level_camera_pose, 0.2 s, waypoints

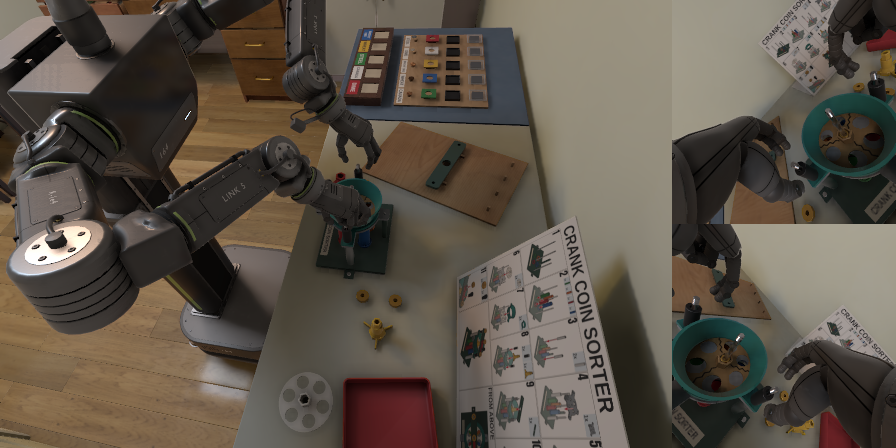R -41 564 425, 0 100 0, 100 0 -1, 40, tips 12 13 104, 20 66 105, 5 66 105, -8 34 55, -18 33 50. L -10 564 585, 0 100 0, -94 0 35, 41, tips 13 -12 104, 20 -66 106, 5 -66 105, -8 -34 56, -18 -33 50. Base. Camera 1556, -8 80 59, 99 10 0
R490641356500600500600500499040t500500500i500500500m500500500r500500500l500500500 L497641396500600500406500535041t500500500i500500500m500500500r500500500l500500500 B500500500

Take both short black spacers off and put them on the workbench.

R490646356500600500600500499018t500512500i500488500m500488500r500500499 L497645396500600500406500535018t500488500i500512500m500512500r500500499
